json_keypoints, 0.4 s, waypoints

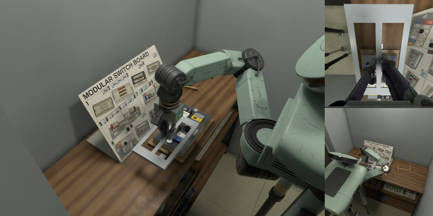R 527 33 922, 0 0 -100, 100 1 0, 13. Base. Camera 235 497 1566, 41 -60 -69, -82 -57 1
{"arm": {"points": [526.4, 32.5, 1041.9, 510.2, 32.9, 921.8, 543.6, 33.3, 922.0]}, "base": [0.0, 0.0, 0.000]}

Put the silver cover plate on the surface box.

{"arm": {"points": [530.5, -64.2, 1041.8, 521.0, -63.7, 921.7, 541.1, -63.6, 921.8]}, "base": [0.1, 0.0, 0.000]}
